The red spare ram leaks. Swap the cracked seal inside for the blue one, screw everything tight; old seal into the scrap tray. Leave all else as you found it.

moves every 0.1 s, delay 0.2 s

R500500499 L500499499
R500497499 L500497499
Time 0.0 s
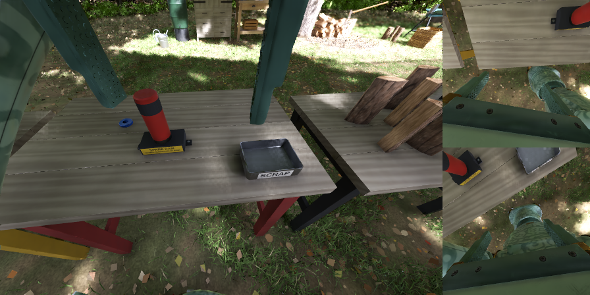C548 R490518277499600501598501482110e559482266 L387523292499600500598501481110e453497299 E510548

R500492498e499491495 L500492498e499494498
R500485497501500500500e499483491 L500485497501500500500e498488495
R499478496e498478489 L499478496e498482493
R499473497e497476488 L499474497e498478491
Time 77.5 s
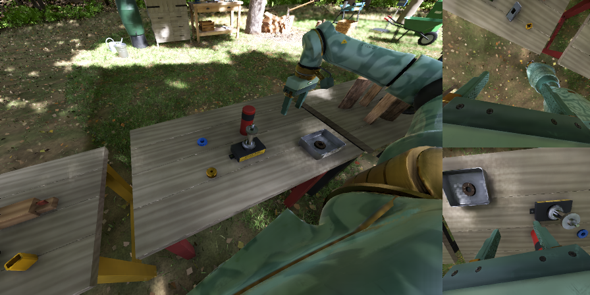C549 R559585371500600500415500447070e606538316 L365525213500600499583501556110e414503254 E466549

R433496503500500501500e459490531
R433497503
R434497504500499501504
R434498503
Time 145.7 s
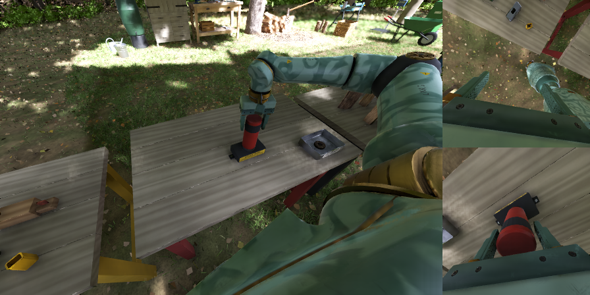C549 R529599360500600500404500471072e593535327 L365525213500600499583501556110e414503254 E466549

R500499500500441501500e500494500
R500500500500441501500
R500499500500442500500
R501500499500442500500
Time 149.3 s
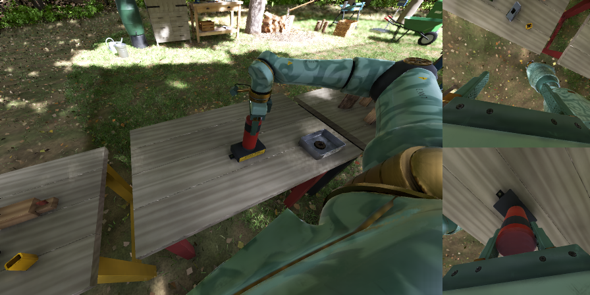C549 R529599360500600501514499599058e594538327 L365525213500600499583501556110e414503254 E466549

R500499499500532500500
R500499499500531500500
R500499499500520500500
hold
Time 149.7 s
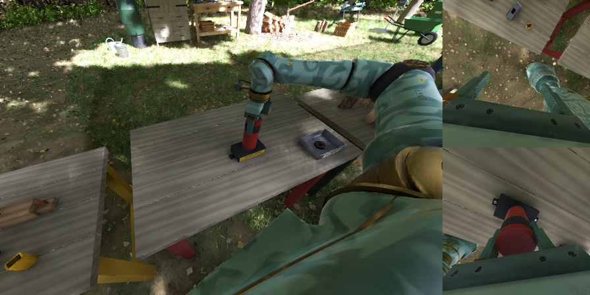C549 R529599360500600500556500583059e593539327 L365525213500600499583501556110e414503254 E466549

hold
hold
R500499499500504500513
hold
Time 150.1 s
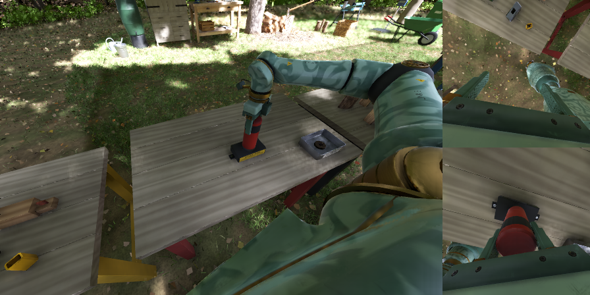C549 R529599360500600500560500580059e593539327 L365525213500600499583501556110e414503254 E466549

R500499499
hold
R501495500500497500500
R501487500500490500500
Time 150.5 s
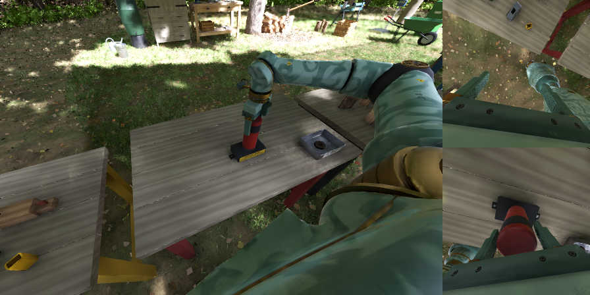C549 R529599360500600500563500578072e593539327 L365525213500600499583501556110e414503254 E466549

R500473500500478500500
R500457499500464500500e498483501
R502449493500453500503e503480497
R506451483500446500500
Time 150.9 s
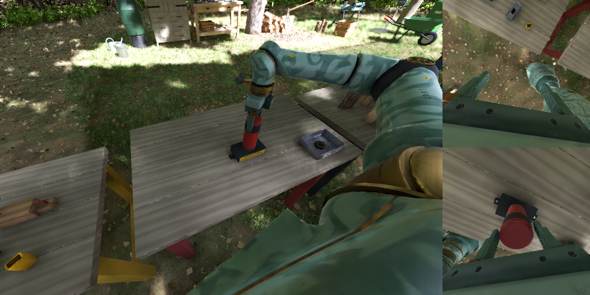C549 R529588360500600500536500593072e594535326 L365525213500600499583501556110e414502254 E466549

R512462469500444500507
R518478454499444499500
R522489446499446499506
R522494445500449499500
